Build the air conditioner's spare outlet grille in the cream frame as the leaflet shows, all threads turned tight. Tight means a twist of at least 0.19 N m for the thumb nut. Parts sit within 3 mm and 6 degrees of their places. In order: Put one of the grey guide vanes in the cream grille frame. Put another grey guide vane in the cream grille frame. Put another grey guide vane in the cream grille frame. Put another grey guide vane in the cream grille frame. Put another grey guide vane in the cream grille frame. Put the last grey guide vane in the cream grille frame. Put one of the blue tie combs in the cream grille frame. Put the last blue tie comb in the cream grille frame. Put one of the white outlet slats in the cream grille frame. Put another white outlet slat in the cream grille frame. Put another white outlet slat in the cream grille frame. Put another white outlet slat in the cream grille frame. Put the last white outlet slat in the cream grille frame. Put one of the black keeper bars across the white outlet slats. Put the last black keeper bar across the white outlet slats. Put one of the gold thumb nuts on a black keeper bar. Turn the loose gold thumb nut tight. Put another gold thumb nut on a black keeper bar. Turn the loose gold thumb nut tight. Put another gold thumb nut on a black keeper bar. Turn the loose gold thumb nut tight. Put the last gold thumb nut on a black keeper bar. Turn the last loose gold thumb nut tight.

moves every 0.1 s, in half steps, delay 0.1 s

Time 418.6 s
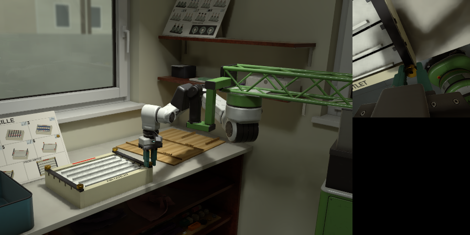C514 R474650622498600499584502554024e534581684

hold
hold
hold
hold
R501482498
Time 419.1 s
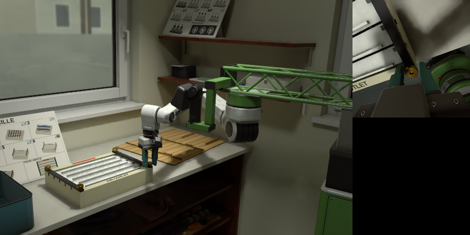C514 R474650622498600499584502554036e534581684

R503462500501500498540
R502442501501500498540
R500430503502500497540e506450489
R500422500501500498540e507448488
